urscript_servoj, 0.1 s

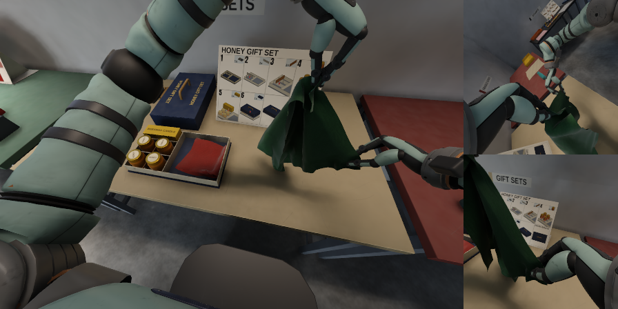R joints 23 73 2 143 91 -80 101, 412 -196 205, 5 59 -81, 100 -7 0, 0, tips 12 32 105, 19 41 105, 6 40 105. L joints 102 29 -36 87 133 -110 29, 443 -64 369, 0 0 -100, -2 100 0, 0, tips 15 -36 105, 19 -43 106, 3 -36 104. Torso joints 202. Base. Camera 163 17 512, 56 16 -81, 22 -97 -4
servoj([0.4056, 1.2672, 0.0357, 2.4943, 1.5859, -1.3878, 1.7592]) # right
rq_move(255) # right
set_thumb([0.012, 0.032, 0.105]) # right
set_index([0.019, 0.041, 0.105]) # right
set_middle([0.006, 0.040, 0.105]) # right
servoj([1.7734, 0.5131, -0.6369, 1.5117, 2.3276, -1.9234, 0.5109]) # left
rq_move(255) # left
set_thumb([0.015, -0.036, 0.105]) # left
set_index([0.019, -0.043, 0.106]) # left
set_middle([0.003, -0.036, 0.104]) # left
set_torso([0.202])
set_base([0.000, 0.000, 0.0000])

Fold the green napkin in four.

servoj([0.4125, 1.3982, 0.1285, 2.4886, 1.7410, -1.4484, 1.7339]) # right
set_thumb([0.016, 0.055, 0.094]) # right
set_index([0.016, 0.027, 0.098]) # right
set_middle([0.004, 0.031, 0.101]) # right
servoj([1.7650, 0.5292, -0.6388, 1.5617, 2.3326, -1.9125, 0.5380]) # left
set_thumb([0.016, -0.060, 0.094]) # left
set_index([0.016, -0.027, 0.099]) # left
set_middle([0.004, -0.030, 0.101]) # left
set_base([0.000, 0.000, -0.0001])
